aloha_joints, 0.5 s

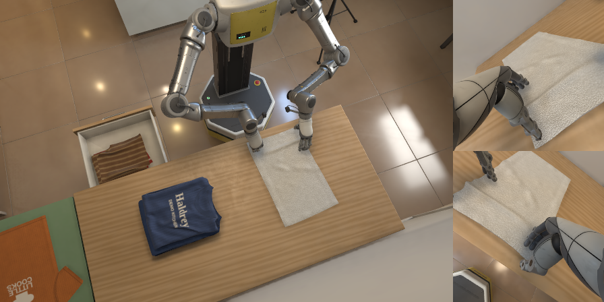R joints 63 51 -91 117 48 -61 89, 540 -115 841, -37 9 -92, 93 9 -36, 32, tips 15 27 134, 25 74 135, 6 75 136, -11 74 131. L joints 32 35 -56 110 15 -74 67, 606 101 838, -1 -9 -100, -100 8 0, 104, tips 9 10 133, 25 -112 135, 6 -111 136, -12 -113 132. Torso joints 773. Base. Camera 1081 -469 2459, -31 11 -94, 33 94 0
[0.567, 0.607, -0.982, 1.923, 0.259, -1.300, 1.165, 1.00, 0.009, 0.010, 0.133, 0.025, -0.112, 0.135, 0.006, -0.111, 0.136, -0.012, -0.113, 0.132, 1.100, 0.885, -1.584, 2.040, 0.839, -1.070, 1.552, 0.31, 0.015, 0.027, 0.134, 0.025, 0.074, 0.135, 0.006, 0.075, 0.136, -0.011, 0.074, 0.131, 0.773, 0.000, 0.000, 0.000]

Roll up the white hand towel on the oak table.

[0.575, 0.603, -0.975, 1.950, 0.292, -1.341, 1.167, 0.72, 0.012, -0.007, 0.134, 0.025, -0.096, 0.135, 0.006, -0.096, 0.135, -0.012, -0.095, 0.132, 1.107, 0.870, -1.579, 2.041, 0.819, -1.089, 1.569, 0.32, 0.015, 0.027, 0.134, 0.025, 0.075, 0.135, 0.007, 0.075, 0.135, -0.011, 0.075, 0.131, 0.773, 0.000, 0.000, 0.000]
